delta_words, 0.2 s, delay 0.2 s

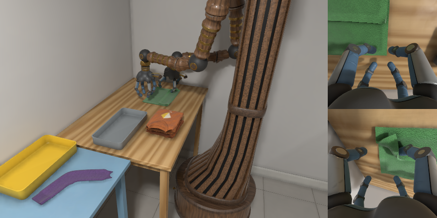R 51 724 1786, -18 91 38, -90 0 -43, 120, tips 0 -70 179, 69 0 179, 0 70 179, -69 0 179. L -117 713 1580, 0 100 0, 43 0 -90, 55, tips 0 37 179, 38 0 179, 0 -38 179, -37 0 179. Base. Camera 1580, 1 47 88, 100 -2 0

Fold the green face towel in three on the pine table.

R left 2 up 1 away 19 tipaway 0 open 1t500500500i501500500m500500500r499500500 L close 1t500500500i499500500m500500500r500500500 B500500500
